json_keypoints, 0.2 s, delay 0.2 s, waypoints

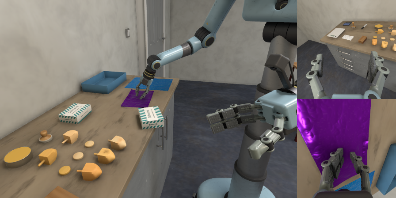R 434 -503 916, 31 -29 -91, 67 -61 42, 20. L 584 248 1153, 92 -20 -34, -29 -93 -21, 104. Camera 835 435 1368, -40 -81 -42, -89 45 -3
{"right": {"points": [397.1, -468.3, 1024.6, 421.0, -490.9, 907.5, 447.6, -514.8, 924.2]}, "left": {"points": [473.5, 272.0, 1194.6, 565.9, 190.0, 1140.1, 601.2, 305.8, 1166.6]}}

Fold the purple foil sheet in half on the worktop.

{"right": {"points": [426.7, -466.1, 1023.1, 450.2, -488.4, 905.8, 477.3, -512.8, 922.7]}, "left": {"points": [473.8, 270.9, 1194.4, 566.2, 189.0, 1139.8, 601.6, 304.8, 1166.4]}}
